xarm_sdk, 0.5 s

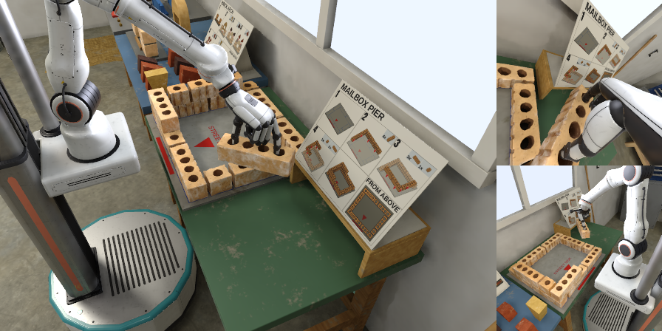R 539 -267 225, -8 -9 -99, 72 -70 0, 81, tips 22 -2 177, 22 136 178, 9 64 89, -15 60 79, -31 59 72. Base. Camera 167 -1084 961, 29 68 -67, 92 -40 -1
arm.set_servo_cartesian([539.2, -266.6, 225.0, 179.9, 6.8, 45.6])
arm.set_gripper_position(504)
arm.move_thumb(22.4, -2.4, 176.8)
arm.move_index(21.5, 135.5, 178.2)
arm.move_middle(9.0, 64.1, 89.1)
arm.move_ring(-14.7, 60.4, 79.4)
arm.move_little(-31.4, 59.4, 72.3)
base.move(0.0, 0.0, 0.0)

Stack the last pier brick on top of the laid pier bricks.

arm.set_servo_cartesian([569.9, -183.2, 246.1, 180.1, 5.9, 67.1])
arm.set_gripper_position(410)
arm.move_thumb(22.0, 26.4, 177.6)
arm.move_index(22.2, 107.1, 179.8)
arm.move_middle(9.0, 64.1, 89.0)
arm.move_ring(-15.0, 60.8, 79.0)
arm.move_little(-30.7, 59.2, 72.8)
base.move(0.1, 0.0, 0.0)
